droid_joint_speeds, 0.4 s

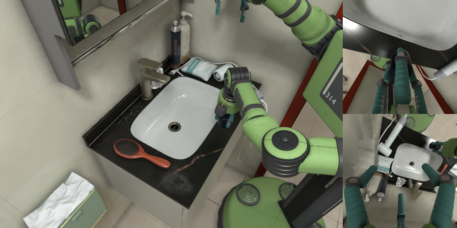R joints 125 -5 78 114 52 92 62, 234 -465 358, 1 7 -100, -11 99 7, 102. L joints 75 -20 -95 77 -103 79 -78, 313 -227 80, -4 -14 -99, 6 -99 14, 45. Torso joints 763. Camera 629 317 791, -13 -65 -75, -98 22 -1

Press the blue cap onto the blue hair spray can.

[-0.20, 0.08, 0.16, -0.33, 0.18, -0.11, 0.10, 0.00, 0.24, 0.44, 0.19, 0.15, 0.22, 0.20, -0.29, 0.64, 0.000]
